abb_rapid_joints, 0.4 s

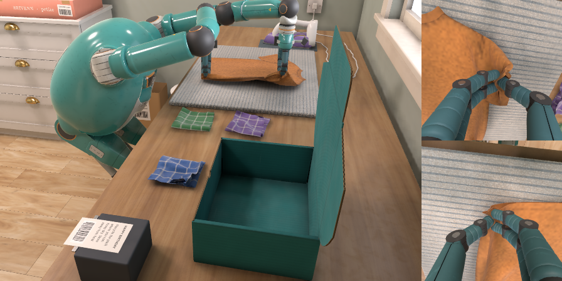R joints 142 31 -73 104 109 -96 5, 374 76 823, 0 -6 -100, -18 98 -6, 0, tips 0 -5 146, 12 7 147, -12 5 146. L joints 140 35 -82 39 -76 99 -48, 683 71 855, 0 -6 -100, 11 -99 6, 0, tips 0 17 143, 12 4 144, -12 4 144. Torso joints 229. Base. Camera 706 -1322 1382, -19 83 -53, 98 22 0
T_ROB_R: MoveAbsJ [142.2,31.2,-72.9,103.9,108.7,-95.7,5.0], vmax, fine, tool0;
T_ROB_R: g_MoveTo 0.0;
T_ROB_R: Set_thumb [0.0,-4.7,145.9];
T_ROB_R: Set_index [11.5,6.9,147.0];
T_ROB_R: Set_middle [-11.5,5.4,146.3];
T_ROB_L: MoveAbsJ [140.3,35.2,-81.8,39.0,-76.3,99.3,-47.8], vmax, fine, tool0;
T_ROB_L: g_MoveTo 0.0;
T_ROB_L: Set_thumb [0.0,17.3,143.1];
T_ROB_L: Set_index [11.5,4.3,144.3];
T_ROB_L: Set_middle [-11.5,4.2,143.5];
Set_torso [229.4];
Set_base [0.0,0.0,0.0];

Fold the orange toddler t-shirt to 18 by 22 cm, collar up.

T_ROB_R: Set_thumb [0.0,27.1,123.5];
T_ROB_R: Set_index [11.5,-18.9,132.3];
T_ROB_R: Set_middle [-11.5,-18.2,133.0];
T_ROB_L: MoveAbsJ [140.5,36.7,-81.0,39.4,-75.6,99.5,-47.4], vmax, fine, tool0;
T_ROB_L: Set_thumb [0.0,-6.2,131.0];
T_ROB_L: Set_index [11.5,22.3,132.6];
T_ROB_L: Set_middle [-11.5,20.5,132.6];
Set_base [0.0,-0.1,0.0];
